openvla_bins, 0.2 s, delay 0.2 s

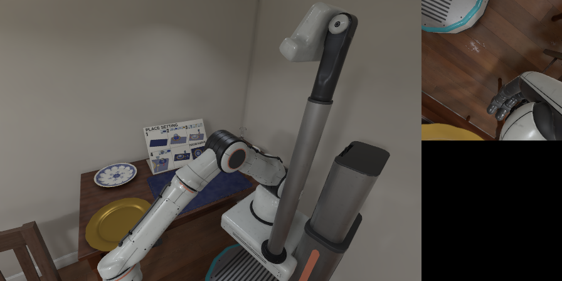R -322 441 757, -47 -6 88, 14 98 13, 68, tips 22 22 177, 30 111 178, 6 111 178, -18 111 173, -39 115 155. Base. Camera 770, 4 -89 -46

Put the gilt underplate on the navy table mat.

123 124 138 128 128 128 64 127 133 128 128 126 128 128 122 128 128 122 128 128 122 128 128 128 128
